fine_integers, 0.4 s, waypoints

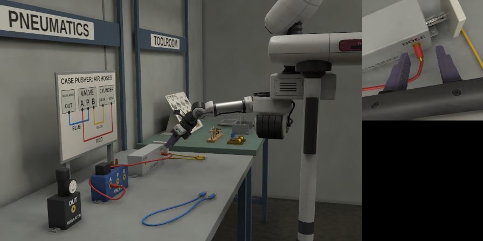R 734 -324 97, 66 -9 -75, -15 -99 -1, 40. Base. Camera 131 1395 468, 30 -94 -14, -95 -30 -1
73405,-32366,9675,28877,-2243,11018,4014,0,0,0

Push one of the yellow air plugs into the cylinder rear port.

73022,-33676,10109,26880,-6360,11199,4014,0,0,-1
